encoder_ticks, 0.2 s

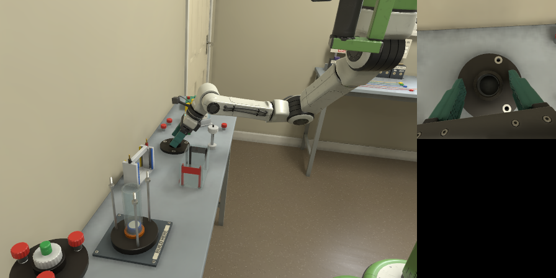R joints 64 41 -84 97 35 -67 -168, 925 -110 38, 53 14 -84, 26 -97 0, 72. Torso joints 549. Base. Camera 546 929 619, 20 -86 -46, -97 -25 5
2773,2518,1095,3150,2448,1289,135,72,549,0,0,2048

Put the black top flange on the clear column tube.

2773,2535,1066,3129,2459,1324,144,72,549,0,0,2048
